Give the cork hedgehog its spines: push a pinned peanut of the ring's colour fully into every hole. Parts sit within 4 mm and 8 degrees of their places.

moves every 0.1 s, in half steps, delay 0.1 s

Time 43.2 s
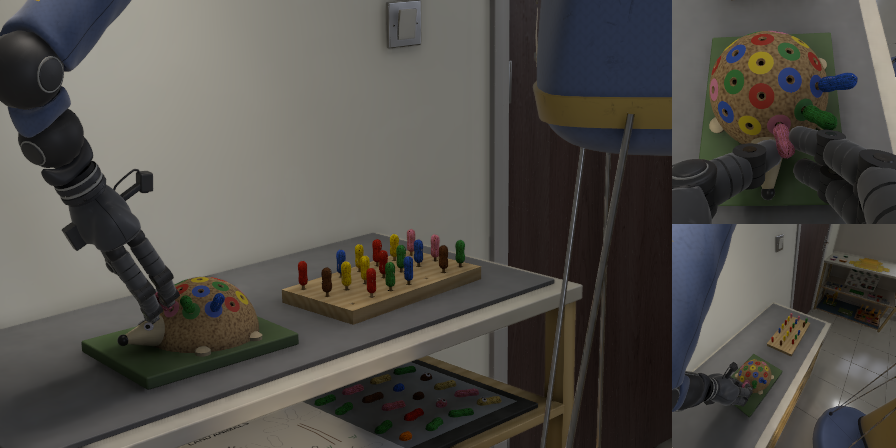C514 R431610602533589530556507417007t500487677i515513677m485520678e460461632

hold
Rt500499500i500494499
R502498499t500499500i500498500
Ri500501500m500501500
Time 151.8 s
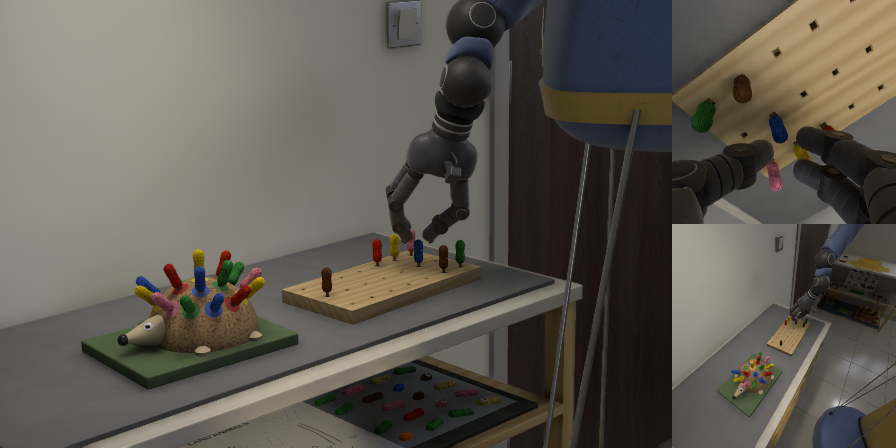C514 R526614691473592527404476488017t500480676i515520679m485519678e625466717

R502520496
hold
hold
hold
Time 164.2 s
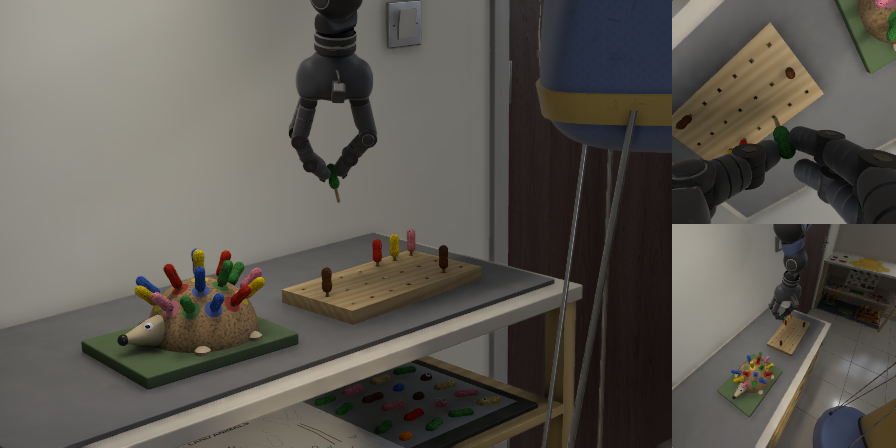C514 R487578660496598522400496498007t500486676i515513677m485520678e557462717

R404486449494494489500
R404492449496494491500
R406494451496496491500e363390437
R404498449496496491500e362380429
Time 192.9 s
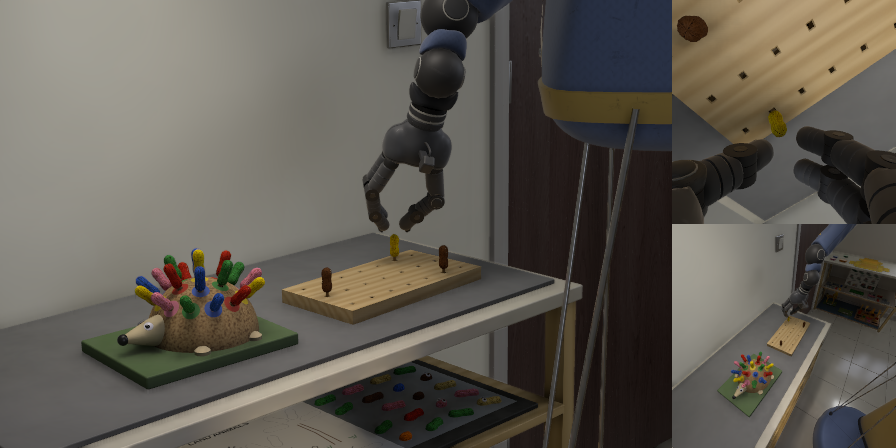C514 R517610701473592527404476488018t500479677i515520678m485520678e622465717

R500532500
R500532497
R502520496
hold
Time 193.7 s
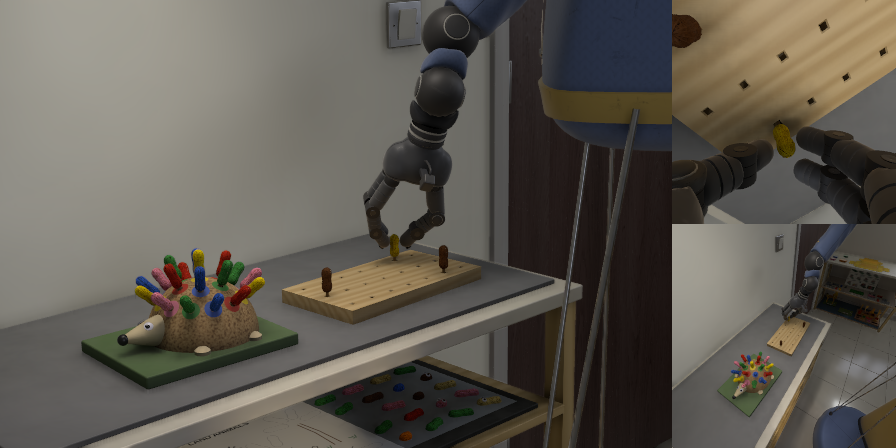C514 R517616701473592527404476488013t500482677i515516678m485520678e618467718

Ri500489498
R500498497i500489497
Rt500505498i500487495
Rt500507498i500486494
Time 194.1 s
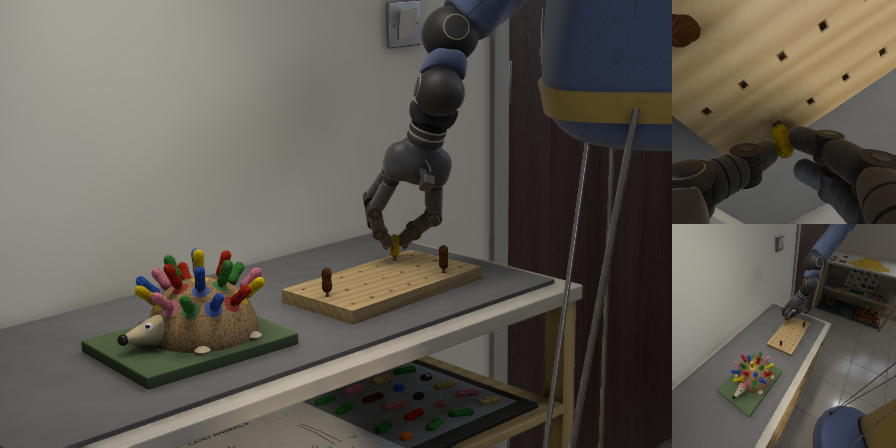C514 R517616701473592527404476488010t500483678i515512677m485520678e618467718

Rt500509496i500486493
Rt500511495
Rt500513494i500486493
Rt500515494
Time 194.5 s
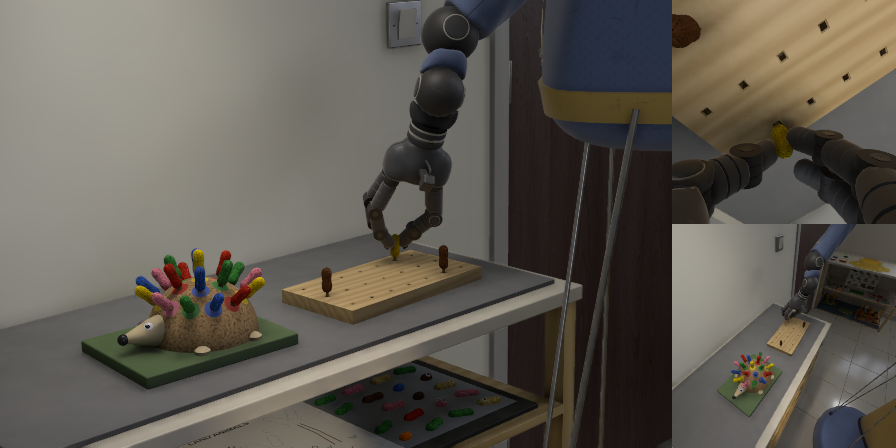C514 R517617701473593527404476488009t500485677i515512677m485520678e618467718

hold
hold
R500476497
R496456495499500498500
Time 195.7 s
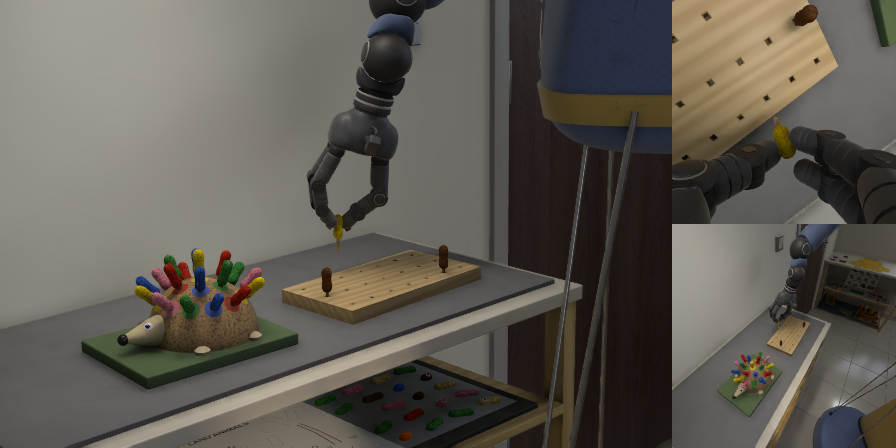C514 R489603682468595498406468491008t500486676i515513677m485520678e604466720

R417486442465492506500
R415488443466492508500
R417492442466494508500
R417492439466494508500e434514499
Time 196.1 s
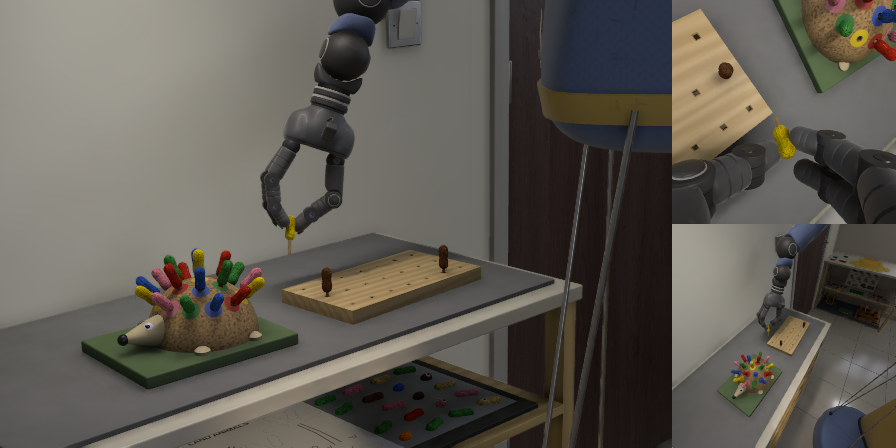C514 R469601668464589471408461495008t500486676i515513677m485520678e591468721

R418494437469494508500e426514498
R422500436472494509500e426520495
R432506439478494507500e432526493
R442506443482496506500e441526492
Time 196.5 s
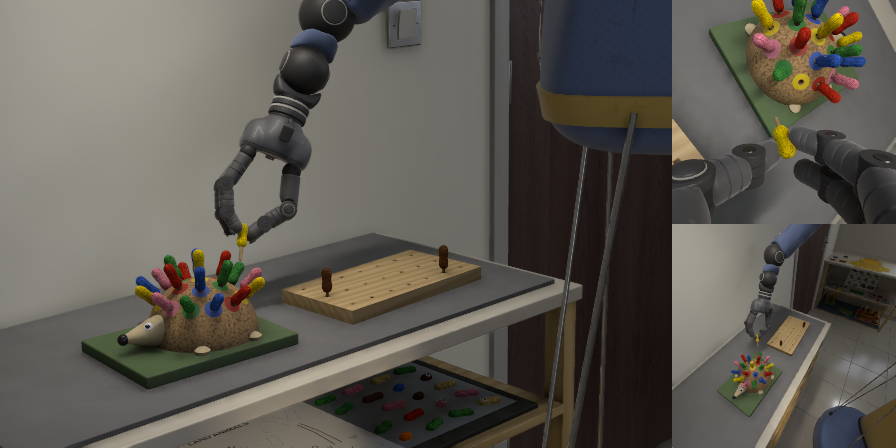C514 R455601657462581455410457498008t500486676i515513677m485520678e576471720

R461514452488498504500e454526492
R478516461492500503500e465518494
R491510474e482514496
hold
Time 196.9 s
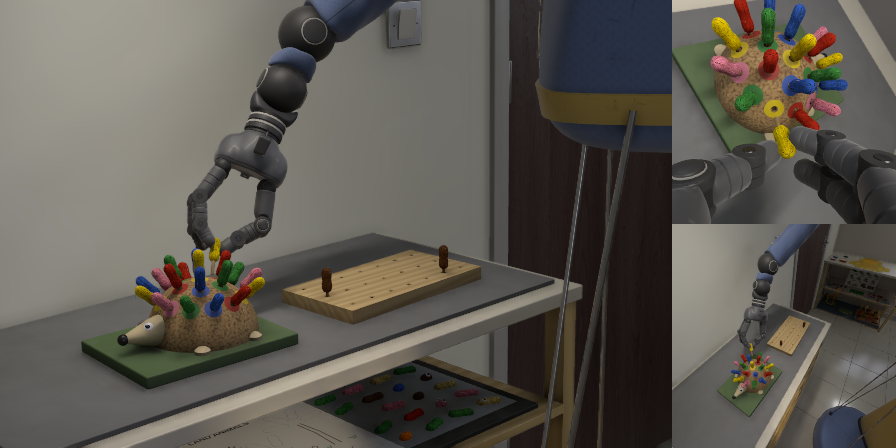C514 R448604649462577450410456500008t500486676i515513677m485520678e568474718

hold
R502498499
hold
hold
hold
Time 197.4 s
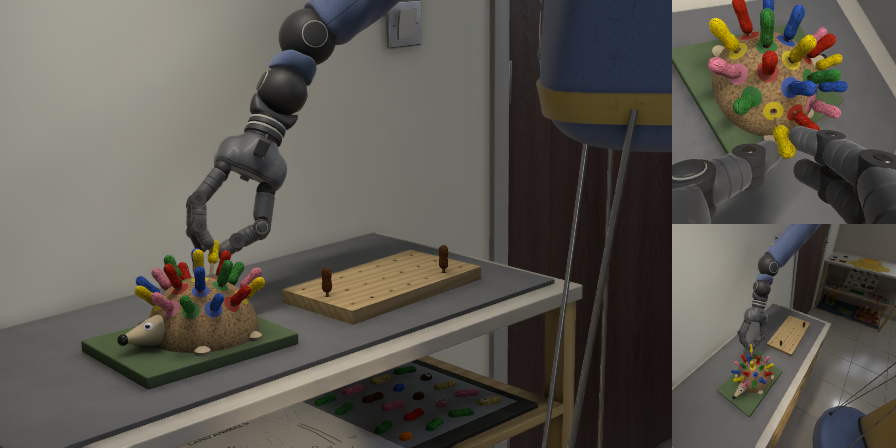C514 R448604649461577450411455500008t500486676i515513677m485520678e568474718

hold
R502498499
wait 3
R500504493494498499500
R500510487492498499500
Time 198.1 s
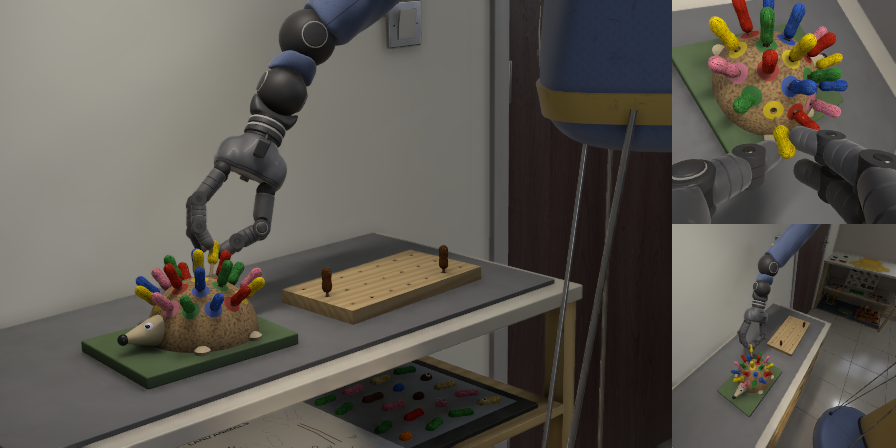C514 R448604648462577448410456500008t500486676i515513677m485520678e568475718

R499512486493498500500
R499510486
R501510484500500500500
R501510482
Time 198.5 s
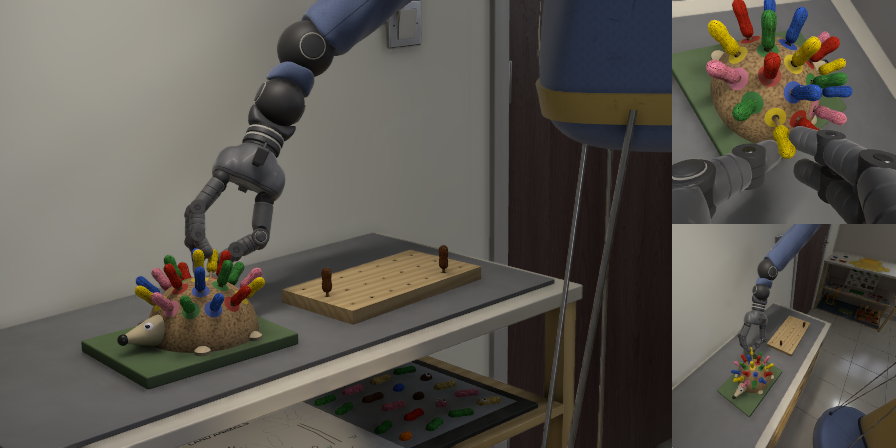C514 R448607646462575445410456501007t500487676i515513677m485520678e566477717

R499512478
R500516477
R500512483
hold
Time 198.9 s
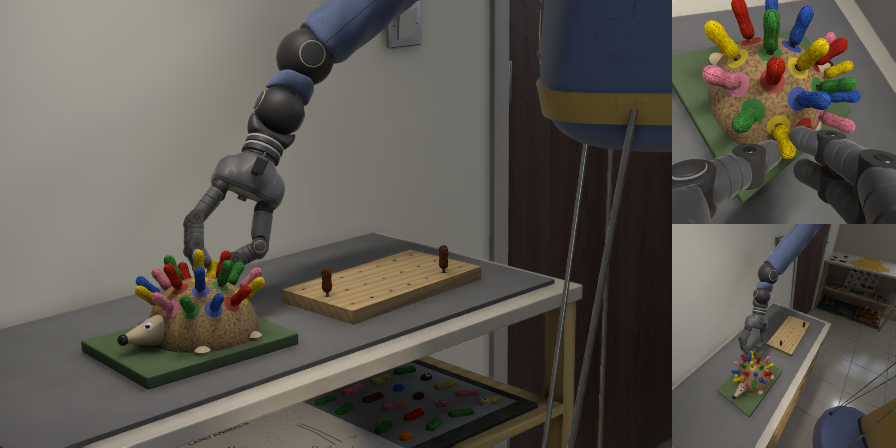C514 R448610643462575446410456501007t500487676i515514677m485520678e564479717

hold
R501500494t500499501i500492498
R502498496t500499500i500497499
Ri500501500m500501500
R502496499t500499499i500502500m500503500
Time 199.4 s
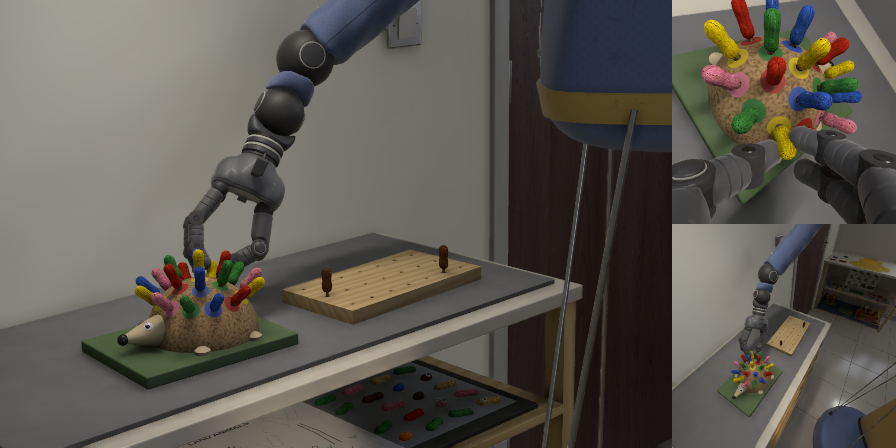C514 R448610643462575446410456501009t500485677i515514677m485520678e564479717

R504482515t500498499i500504500m500504500
R505464534502500499500m500501500
R507442552508500494500i500502500m500498500e519460508
R505424561514500489500t500497500m500496500e516448508
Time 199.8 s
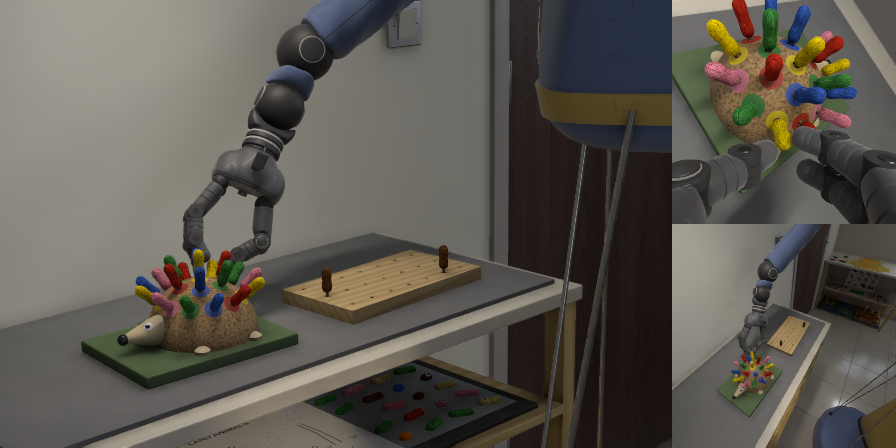C514 R448606648463576446410456501014t500483676i515517677m485522678e568475718

R502414553519500488500t500497500i500501500m500497500e508448507
R501418542520500487500i500502500m500499500e498452504
R501434522516500488500
R500452507511500492500t500499501
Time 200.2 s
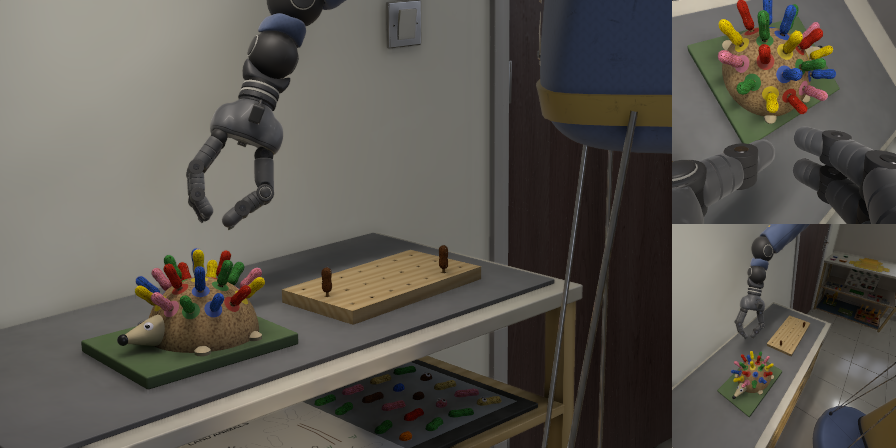C514 R449590658469584456407464496016t500480676i515519677m485519678e570465719

R500474500
hold
R502496499
hold
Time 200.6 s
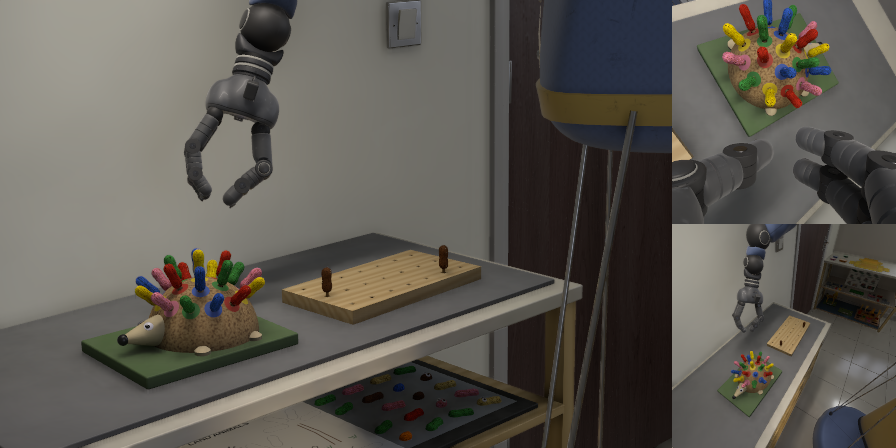C514 R449586659471587459406466495018t500479677i515519678m485519678e570463719

Ri500500501
hold
R501496494
hold
R502496496
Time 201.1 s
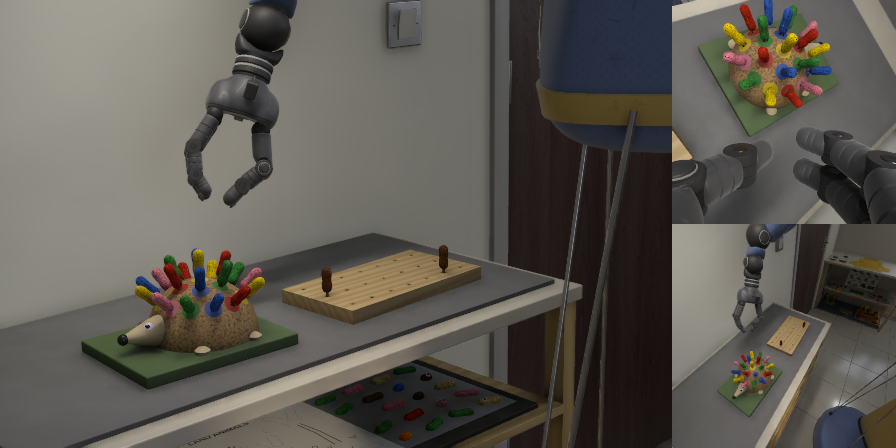C514 R449586659471587459406466495018t500479677i515520678m485519678e569463719

hold
hold
hold
hold
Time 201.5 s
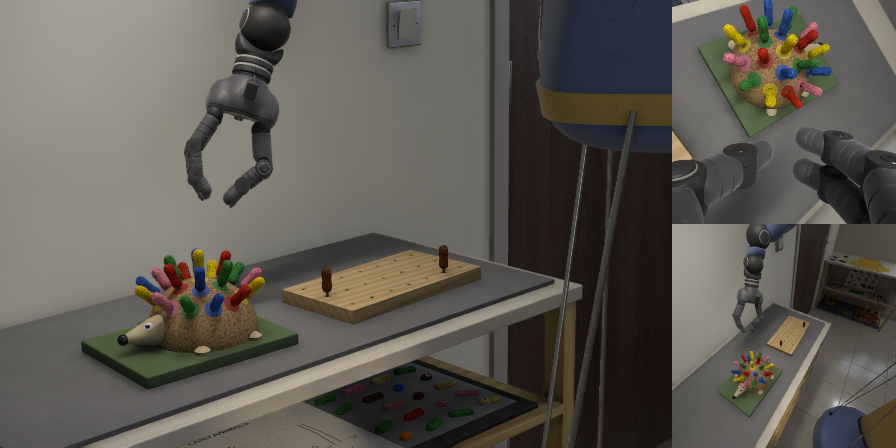C514 R449586659471587459406466495018t500479677i515520678m485519678e570463719

hold
hold
hold
hold
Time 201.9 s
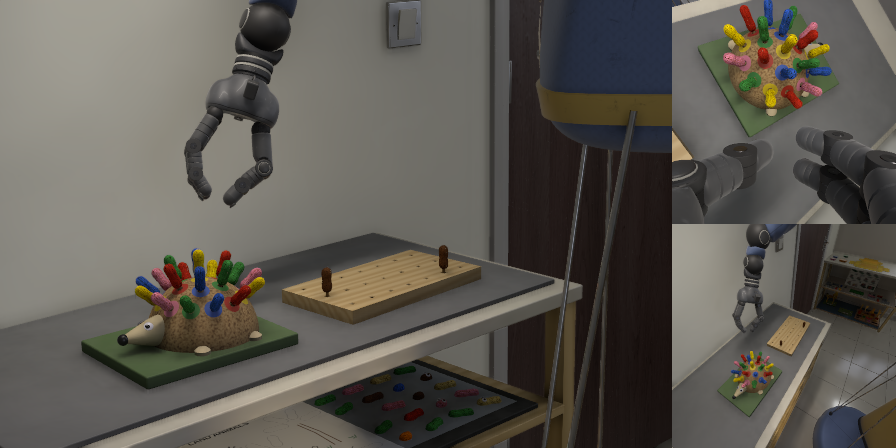C514 R449586659471587459406466495018t500479677i515520678m485519678e570463719

done
